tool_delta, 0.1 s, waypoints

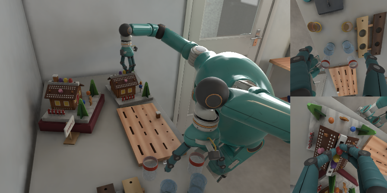R -91 507 1170, 5 100 -7, 75 -8 -65, 7, tips 0 -13 145, 12 10 146, -12 12 146. L 151 458 402, -1 100 0, -100 -1 -9, 126, tips 0 75 145, 12 -74 147, -12 -74 147. Base. Camera 652, 1 51 86, 100 -3 0

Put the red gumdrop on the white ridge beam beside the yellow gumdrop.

R500500503499502500505t500496500i500503500m500503500 L500500500500501500500 B500500500
